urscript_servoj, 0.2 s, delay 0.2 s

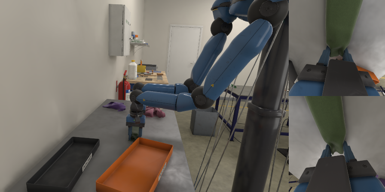R joints -3 15 76 0 -91 -86, 524 -195 16, -1 0 -100, 100 -2 -1, 40. L joints -25 21 66 0 -87 -66, 518 12 16, 0 0 -100, -100 2 0, 42. Torso joints 800. Base. Camera 442 892 469, 4 -97 -24, -100 -6 5
servoj([-0.0444, 0.2561, 1.3263, 0.0051, -1.5882, -1.5016]) # right
rq_move(145) # right
servoj([-0.4364, 0.3721, 1.1549, -0.0036, -1.5252, -1.1530]) # left
rq_move(140) # left
set_torso([0.800])
set_base([0.000, 0.000, 0.0000])

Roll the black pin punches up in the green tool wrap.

servoj([-0.0443, 0.2570, 1.3239, 0.0052, -1.5870, -1.5017]) # right
rq_move(172) # right
servoj([-0.4362, 0.3732, 1.1521, -0.0035, -1.5238, -1.1532]) # left
rq_move(167) # left
